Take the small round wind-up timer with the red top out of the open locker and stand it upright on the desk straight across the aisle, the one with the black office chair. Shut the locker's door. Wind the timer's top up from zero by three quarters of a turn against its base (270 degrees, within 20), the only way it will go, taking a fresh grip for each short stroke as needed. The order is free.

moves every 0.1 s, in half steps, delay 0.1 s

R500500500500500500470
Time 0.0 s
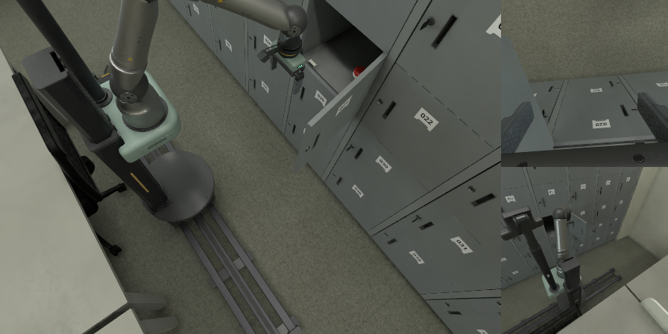C567 R525708421500600500444500583110e441615418

R502502501498496501500
R503502503493492502500
R505504505489484501500
R508506508484476499500
R510508509480470498500
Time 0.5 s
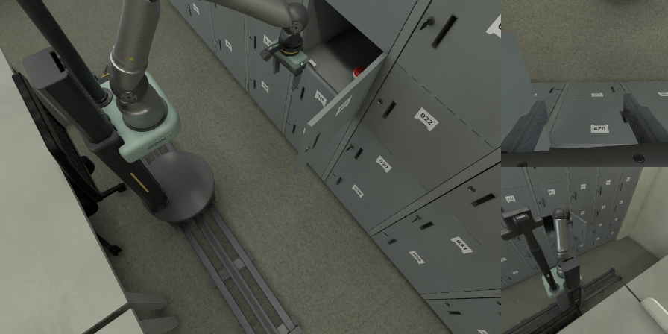C567 R526709422500600492434506575080e443616420

R510508509478470498500
R510506507478470496500
R513506506479470494500
R513506506479470494500
R512506508478468496500
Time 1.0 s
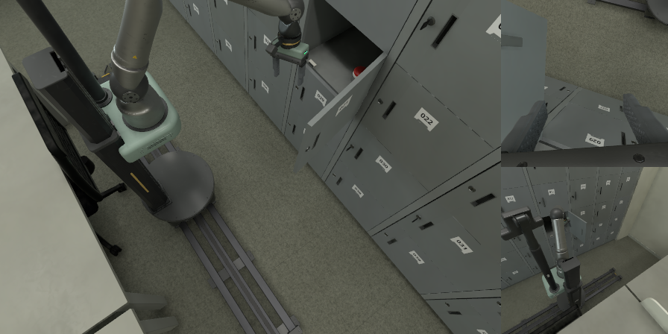C567 R529711424509596473416522550080e443617424

R512506510478468496500
R514506510478470496500
R516506511478470496500
R517510513478470496500
R520512518478470498500
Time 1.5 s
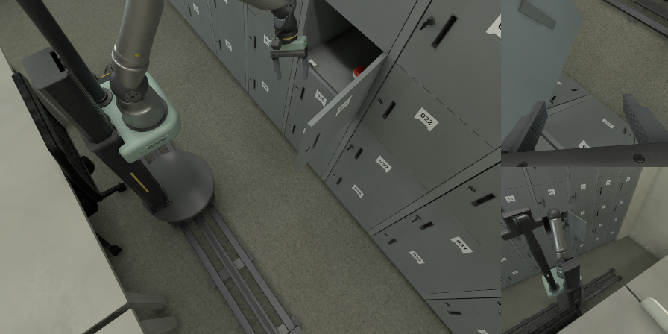C567 R533713427523588458407532518080e444618429

R523514521478470498500
R528518525478470496500
R534520528481468495500
R538524534480468496500
R542528537480468496500
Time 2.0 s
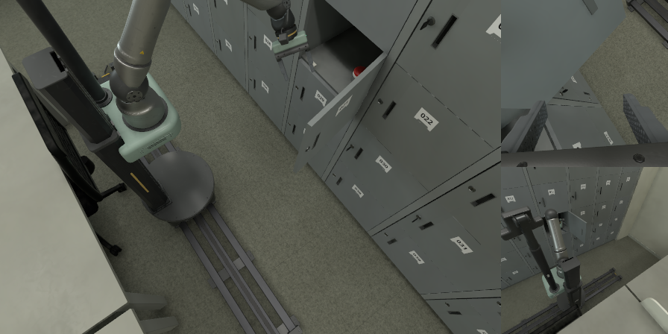C567 R541718435539577450408535483080e449622437

R547532540482468497500
R551534541482468497500
R551534539480468496500
R553534542482468497500
R553536540482466497500
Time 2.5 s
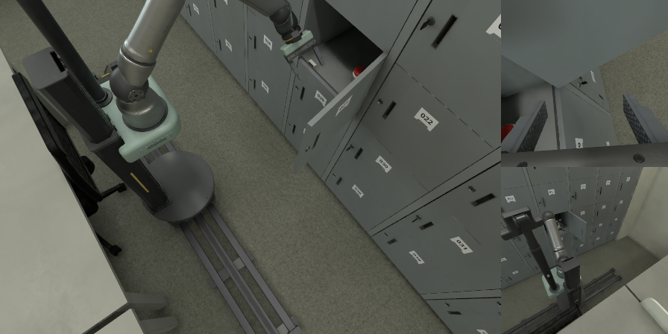C567 R555728446556567452419531450080e457632447

R555538541482466499500
R555538541482468499500
R557540541482466497500
R557540541484466498500
R558542539484466499500
